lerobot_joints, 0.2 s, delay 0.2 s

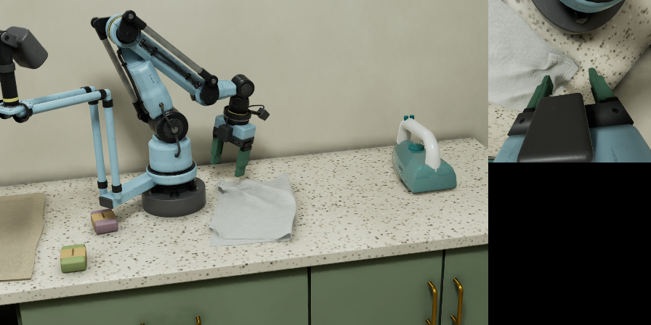R joints -58 -20 134 7 101 154, 62 145 63, -19 -9 -98, -98 10 18, 72. Camera 1200 -1375 844, -54 75 -38, 82 57 -4
{"j1.pos": -58.0, "j2.pos": -20.3, "j3.pos": 133.5, "j4.pos": 6.6, "j5.pos": 100.5, "j6.pos": 153.7, "grip.pos": 77}

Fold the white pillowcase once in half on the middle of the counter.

{"j1.pos": -35.2, "j2.pos": -22.3, "j3.pos": 128.4, "j4.pos": 0.6, "j5.pos": 94.2, "j6.pos": 101.6, "grip.pos": 54}
